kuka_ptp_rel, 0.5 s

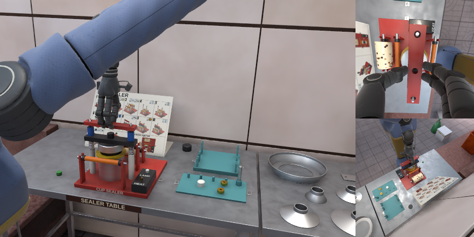R joints 132 40 -127 128 -65 21 -8, 599 -209 254, -2 1 -100, -100 0 2, 30, tips 0 -26 176, 15 27 178, -15 27 178. Torso joints 611. Base. Camera -452 -700 659, 93 20 -32, 22 -97 4

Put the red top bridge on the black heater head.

PTP_REL {A1 -1.62, A2 0.42, A3 0.74, A4 0.09, A5 -0.54, A6 -1.27, A7 -0.04}
GRIP(15.5)
SET_thumb({thumb_x 0.0, thumb_y -4.9, thumb_z 1.9})
SET_index({index_x 0.0, index_y 3.5, index_z 1.1})
SET_middle({middle_x 0.0, middle_y 3.4, middle_z 1.4})
